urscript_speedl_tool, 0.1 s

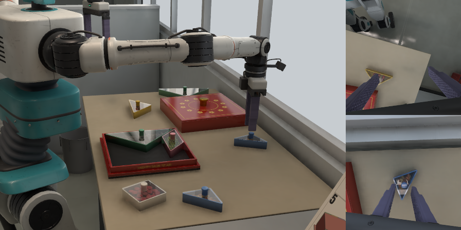R 262 518 1329, -1 100 0, 6 0 -100, 40. L -293 337 1712, 0 100 0, -62 0 78, 128. Base. Camera 593, 1 35 94, 100 -2 0

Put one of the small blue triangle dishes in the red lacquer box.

speedl(in_tool([0.003, -0.005, 0.003, 0.00, 0.00, 0.00]), a=5) # right
rq_move(175) # right
speedl(in_tool([0.000, 0.000, 0.000, 0.00, 0.00, 0.00]), a=5) # left
rq_move(0) # left
set_base([0.000, 0.000, 0.00])
